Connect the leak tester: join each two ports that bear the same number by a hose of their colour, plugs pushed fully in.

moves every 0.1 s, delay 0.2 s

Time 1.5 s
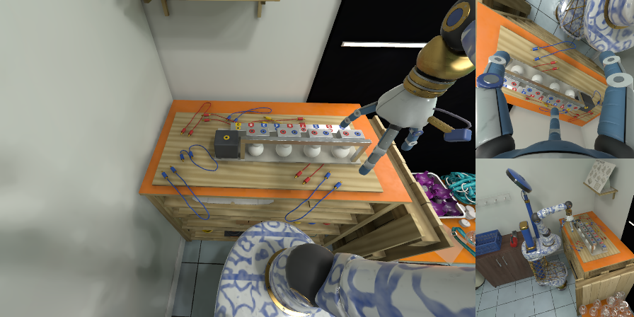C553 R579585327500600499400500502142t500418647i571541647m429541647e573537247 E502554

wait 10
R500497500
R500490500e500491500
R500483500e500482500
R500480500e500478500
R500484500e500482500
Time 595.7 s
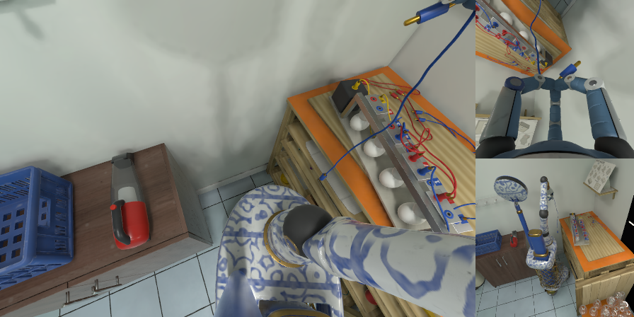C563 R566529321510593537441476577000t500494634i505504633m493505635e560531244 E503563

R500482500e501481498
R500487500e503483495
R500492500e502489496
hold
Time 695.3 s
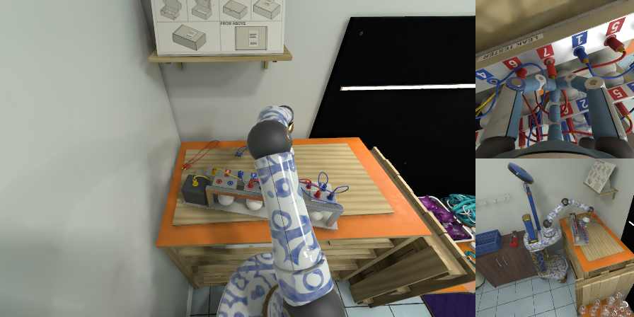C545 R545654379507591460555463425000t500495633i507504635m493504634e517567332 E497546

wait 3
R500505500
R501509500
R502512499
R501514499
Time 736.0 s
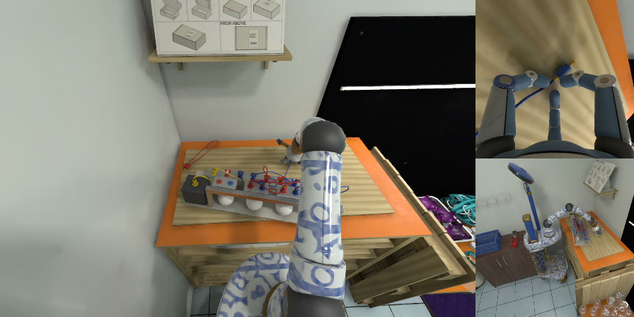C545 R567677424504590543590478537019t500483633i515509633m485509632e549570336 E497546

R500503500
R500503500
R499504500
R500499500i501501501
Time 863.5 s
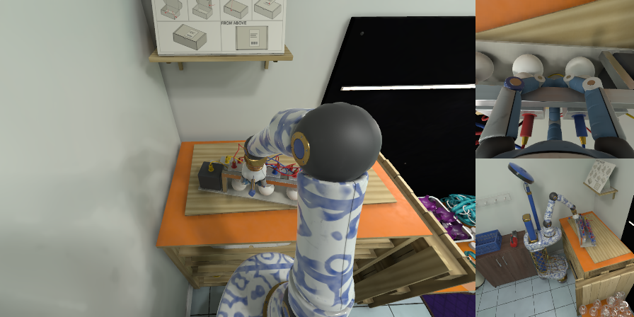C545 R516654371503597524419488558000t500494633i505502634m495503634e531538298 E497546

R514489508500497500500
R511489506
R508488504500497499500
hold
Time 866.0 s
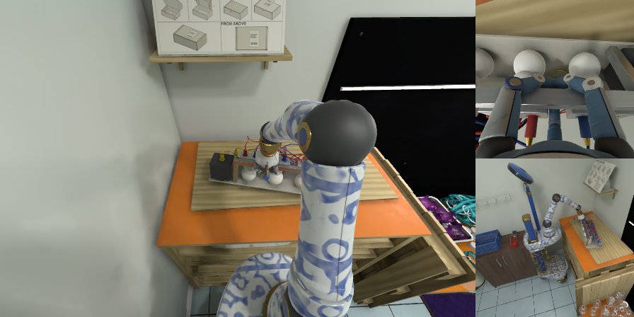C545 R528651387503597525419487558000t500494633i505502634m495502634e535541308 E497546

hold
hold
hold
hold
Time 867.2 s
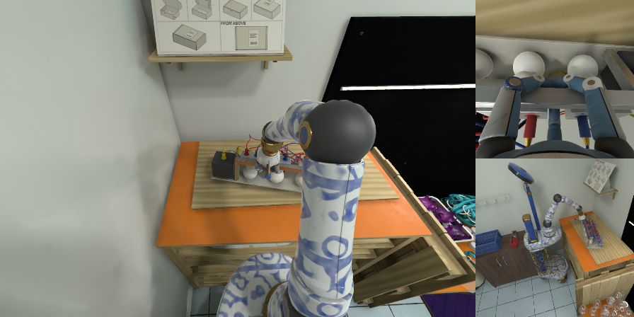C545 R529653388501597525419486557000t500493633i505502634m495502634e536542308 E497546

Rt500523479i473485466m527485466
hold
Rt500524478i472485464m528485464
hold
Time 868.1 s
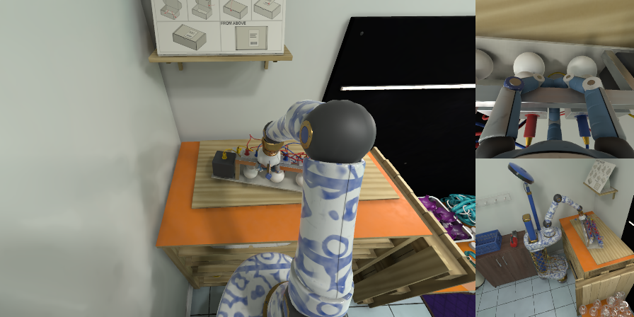C545 R530653389501597525419486557000t500493633i505502633m495502634e537542309 E497546

R516491512t500522480i473486468m527485468
R518492513t500520483i475487472m525486472
R519493514t500519483i476487473m524486473
R521493515t500518484i477487474m523487474
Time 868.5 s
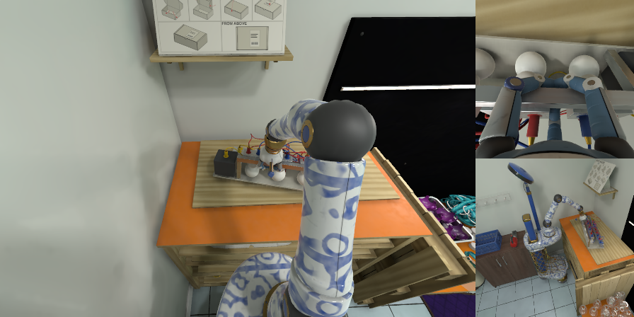C545 R533652391502597525419487557000t500494633i505502634m495503634e538543310 E497546

R521493514t500519484i476487474
R520493513t500519483i476486472m524486472
R521493513
R522493514i476487473m524486473
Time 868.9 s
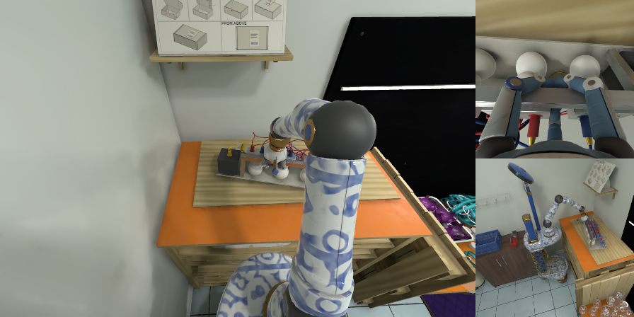C545 R537652394502597525419487557000t500494633i505502634m495503634e540544312 E497546

R522493514m524486472
R522493513t500526473i467482455m530482456
R521493512
R520492513
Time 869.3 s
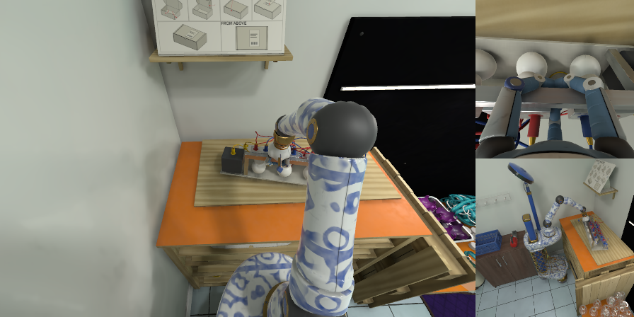C545 R542653397502597525419487557000t500494633i505502634m495503634e542546314 E497546

R520491513
R520491512
R520491512t500517485i477487476m522487476
R520491511
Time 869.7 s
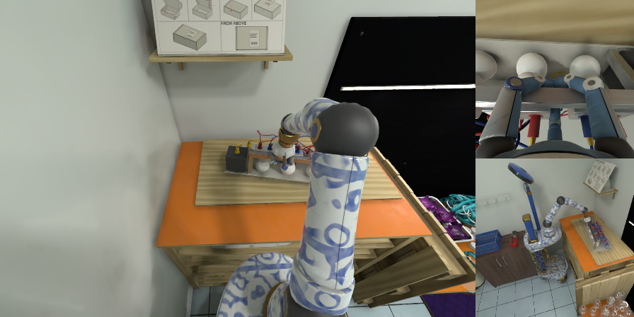C545 R547653400502597525418487556000t500494633i505502634m495503634e545548316 E497546

R521492512t500518485i477487475m523486475
R522493512t500518483i476486473m523486473
R521494512t500518484i476486474m523486474
R518494511i476486473m523485473
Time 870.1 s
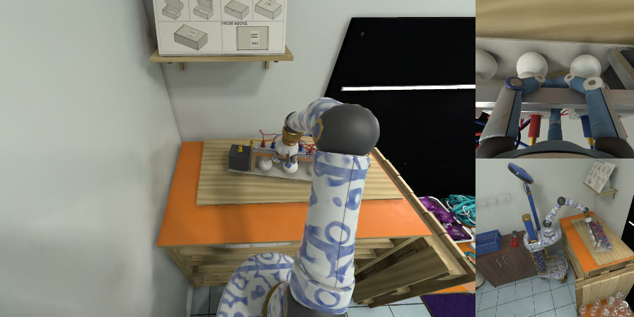C545 R550652402502597525418487556000t500494633i505503634m496504634e547549318 E497546

R511491507t500520482i475486471m524485471
Rt500521481i474485469m525485469
hold
hold
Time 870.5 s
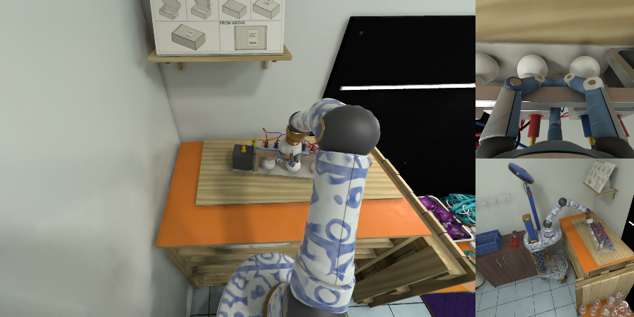C545 R553654404502597524418487556000t500494633i505502634m496503634e548550319 E497546

hold
hold
Ri473485469
Rm526484468
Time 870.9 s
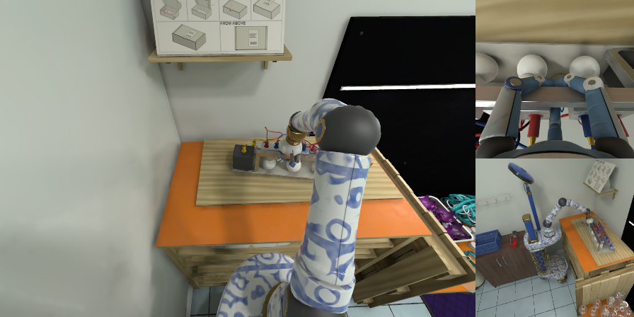C545 R553654403501597524418487556000t500494633i505502634m496503634e547550319 E497546

hold
hold
Ri473485468
Rt500523479i472485465m527484465
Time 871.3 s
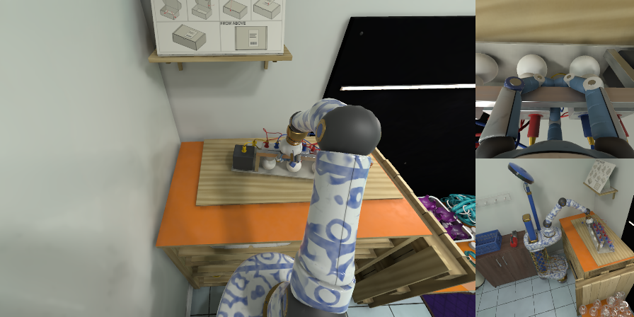C545 R553654403501597524418487556000t500493633i505502634m496503634e547550319 E497546

Rt500523478m528484464
R502491506
R502493506i471484464
R502495506m528484463
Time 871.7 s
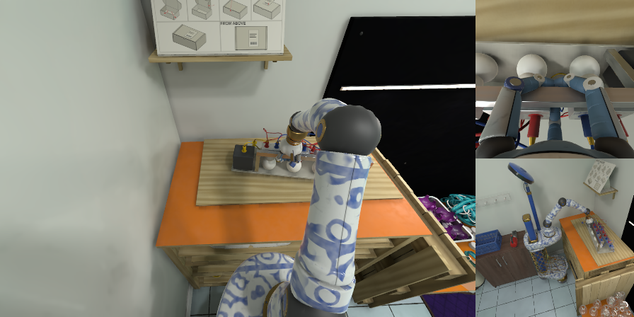C545 R553654403501597524418487556000t500493633i505502633m496503634e547550319 E497546

R502496507t500524477i471484463
R502496508i470484462m528483462
R502496509t500525476i470484461m529483461
R502496510
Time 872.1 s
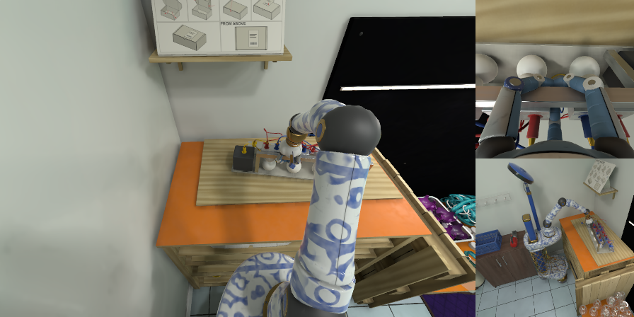C545 R553655403502597525418487556000t500493633i505502633m496503634e547550320 E497546

hold
hold
R502496509
hold
Ri470484462
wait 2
R500496509t500524477m528484462
R497496508
R493496508t500525476i470484461m529483461
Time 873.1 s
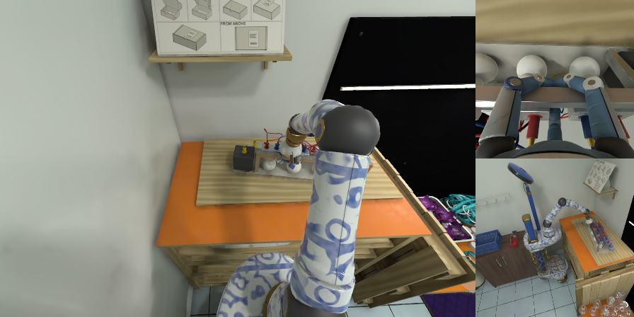C545 R553655403502597525419487557000t500493633i505502633m496502634e547550320 E497546

R488496507t500526475i470484459m529483459
R484496506t500527474i469484457m530483457
R484495504499497499500t500526474i469484458m530483458
R484495503t500526475i470484459m529484459
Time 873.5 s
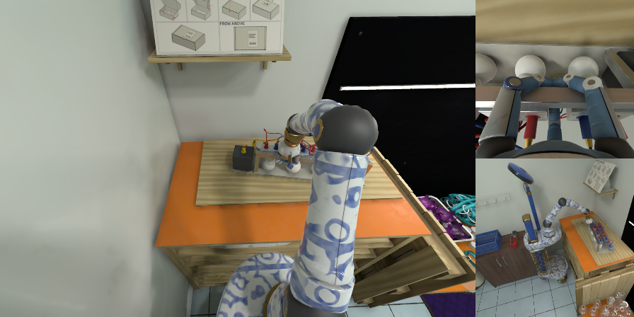C545 R550655403502597525419487556000t500493633i505501633m496502633e545550319 E497546

R483496502
R480496502m530484459
R477496501
R473496500499496498500
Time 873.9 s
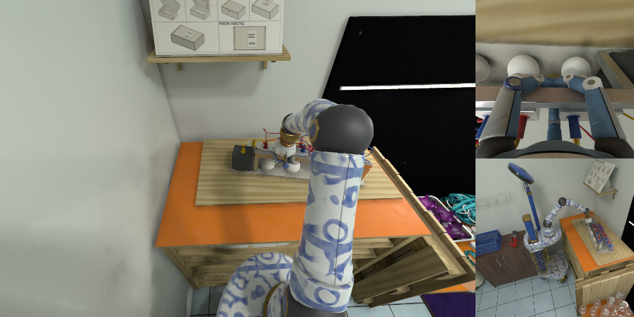C545 R546655403501597525419487556000t500493633i505501633m495501633e543550319 E497546

R471496500
R469496499
R473496498t500525476i471485461m530485461
R478496498t500525477i471485463m530486463
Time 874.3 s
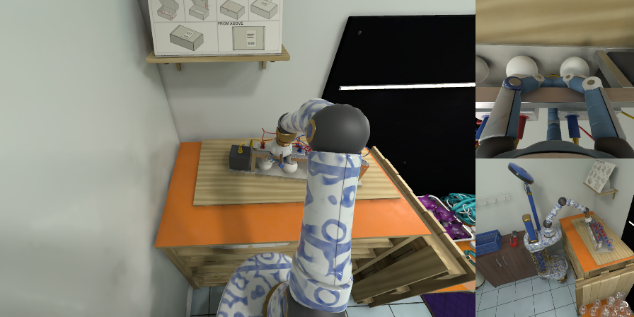C545 R540655403500597524419486557000t500493633i505501633m494501633e540550319 E497546

R479496497i471485462m530485462
R476496497500495498500
R473496496
R475496496500495497500m530486462
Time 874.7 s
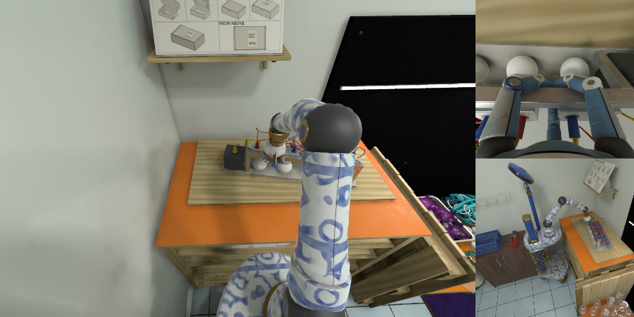C546 R535655402500597524419486557000t500493633i504501633m494500633e538550319 E497546

R477496497t500524478i472485464m530487464
Ri473485465m530488465
hold
Rt500523479
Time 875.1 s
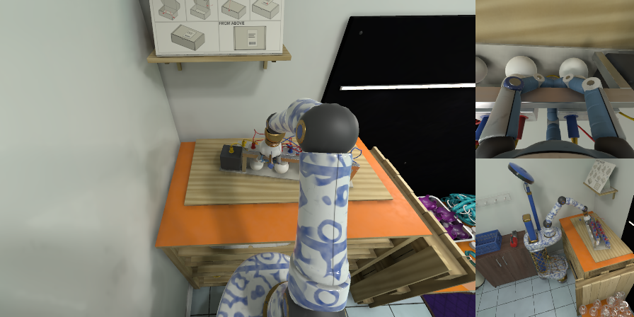C545 R531655402500597524419486556000t500493633i504502633m493499633e537550319 E497546

Ri474485466m529488466
hold
Ri473485465m530488465
R492496499
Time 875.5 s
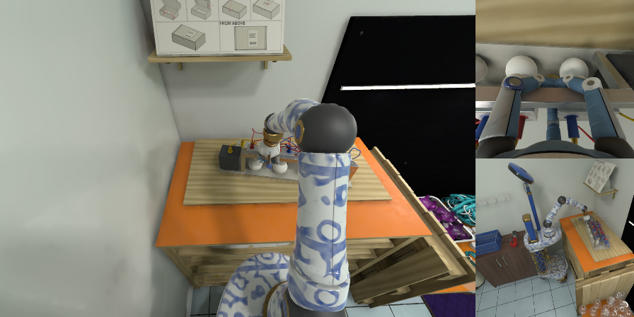C545 R531655402500597524418486556000t500493633i504502633m493499633e537549319 E497546

hold
R494496499i474485466
R495495500m529488466
R498493500
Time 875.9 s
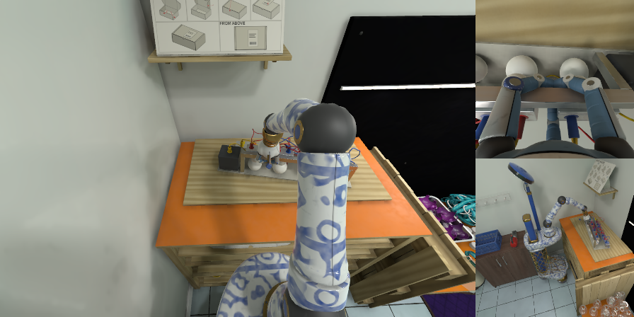C545 R530655401500597524418487556000t500493633i504502633m493499633e537549318 E497546

R500491501t500527473i469482455m533486456
R503489502
R505487503
R508486505
R512486508
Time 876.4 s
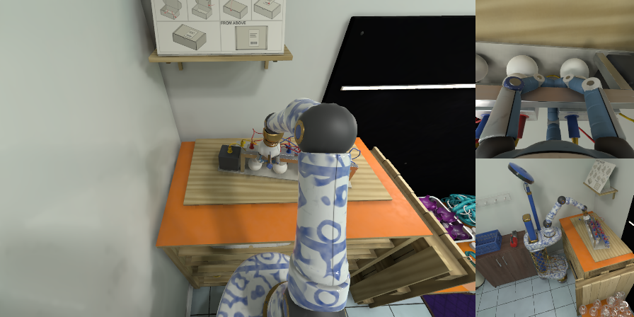C545 R531655401500597523418487555000t500493633i503502633m493500634e538549318 E497546

R515486510501496498500i469482455
R518488511
R519489512
R520490512
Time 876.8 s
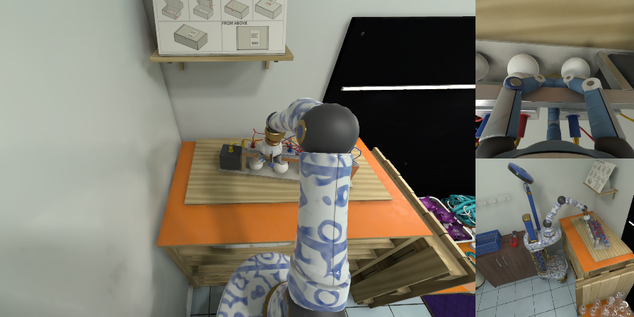C545 R534654403501597524417487554000t500494633i503503634m494501634e540550319 E497546

R519491513500496499500
R518492513
R518492514
R519492515
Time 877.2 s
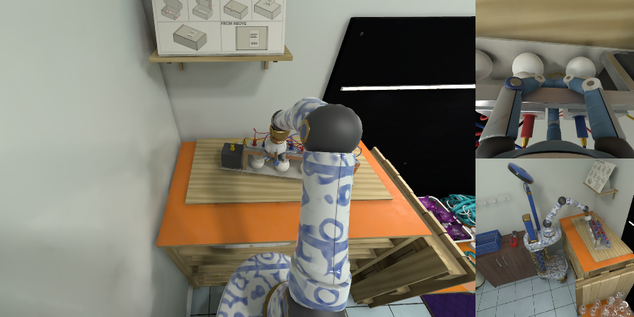C545 R539653405501597524416487553000t500494633i503503634m494501634e542551321 E497546

R521493515499496499500
R522495515t500514489i483490483m519491483
R524495516499496499500t500513490i485490484m518492484
R525496516t500514488i482488481m519490481
